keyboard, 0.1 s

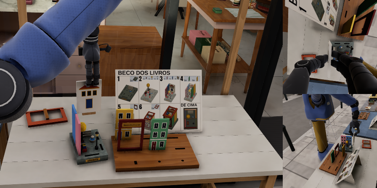R -156 718 1358, 2 100 -2, 29 -3 -96, 1, tips 0 -14 176, 15 10 178, -15 11 178. Base. Camera 993, 4 49 87, 100 -8 0

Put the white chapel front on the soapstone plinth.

> a2 f15 s8 x1 thumb 0 -1 1 index 0 -1 -1 middle 0 -1 -1
